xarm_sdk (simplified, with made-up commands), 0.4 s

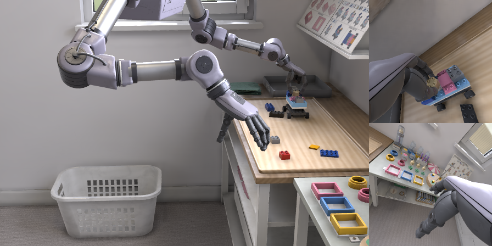R 397 -406 254, 0 0 -100, 100 0 0, 96, tips 15 -12 123, 26 105 124, 5 106 125, -16 106 122, -40 102 103. L 442 594 115, 2 -1 -100, -93 -36 -1, 23, tips 14 -27 124, 22 -66 125, 5 -65 125, -12 -43 56, -28 -40 51. Base. Camera 623 -1585 732, -29 90 -34, 95 31 -1
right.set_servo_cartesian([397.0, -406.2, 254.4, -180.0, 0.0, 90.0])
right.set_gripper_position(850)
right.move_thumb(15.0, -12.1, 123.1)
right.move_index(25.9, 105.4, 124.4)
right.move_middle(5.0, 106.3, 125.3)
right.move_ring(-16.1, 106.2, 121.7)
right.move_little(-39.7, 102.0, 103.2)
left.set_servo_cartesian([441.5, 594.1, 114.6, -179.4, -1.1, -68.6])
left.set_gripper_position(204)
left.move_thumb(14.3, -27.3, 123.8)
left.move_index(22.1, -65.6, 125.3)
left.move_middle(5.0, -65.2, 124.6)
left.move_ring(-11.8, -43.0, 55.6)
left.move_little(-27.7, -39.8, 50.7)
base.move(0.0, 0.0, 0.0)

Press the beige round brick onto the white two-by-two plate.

right.set_servo_cartesian([396.9, -406.3, 254.5, -180.0, 0.0, 90.0])
right.move_thumb(15.0, -12.0, 123.1)
left.set_servo_cartesian([438.5, 590.9, 103.2, -179.8, -1.3, -68.6])
left.set_gripper_position(74)
left.move_thumb(20.2, -65.2, 106.0)
left.move_index(20.1, -44.3, 117.3)
left.move_middle(5.0, -47.2, 115.7)
left.move_ring(-11.6, -42.5, 55.7)
left.move_little(-27.4, -39.7, 51.0)
